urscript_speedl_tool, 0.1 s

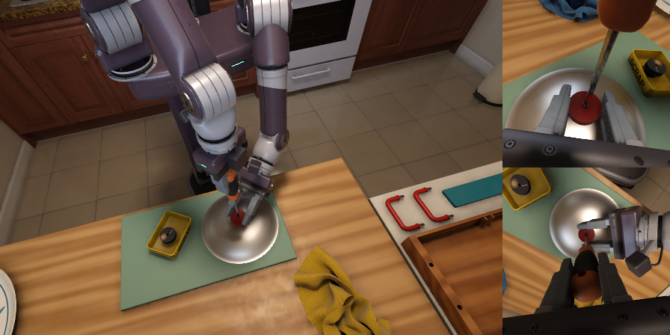R -72 461 306, 1 100 0, 54 0 84, 32. L -68 623 302, -44 51 -74, -86 0 51, 40. Base. Camera 693, -4 81 59, 100 5 0

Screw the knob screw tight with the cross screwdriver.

speedl(in_tool([0.004, 0.007, 0.000, 0.01, 0.02, 2.16]), a=5) # right
rq_move(255) # right
speedl(in_tool([0.000, 0.000, 0.000, 0.00, 0.00, 0.00]), a=5) # left
rq_move(173) # left
set_base([0.000, 0.000, 0.00])
